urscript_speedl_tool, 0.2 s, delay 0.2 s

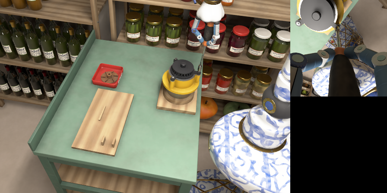R 240 554 802, 6 100 -1, 100 -6 -6, 18, tips 0 -14 146, 16 9 145, -16 9 146. Base. Camera 879, 2 73 68, 100 -3 0

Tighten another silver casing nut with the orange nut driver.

speedl(in_tool([-0.005, 0.003, 0.004, -0.03, 0.15, -2.22]), a=5)
rq_move(249)
set_thumb([0.000, 0.000, 0.000])
set_index([0.000, 0.000, 0.000])
set_middle([0.000, 0.000, 0.000])
set_base([0.000, 0.000, 0.00])
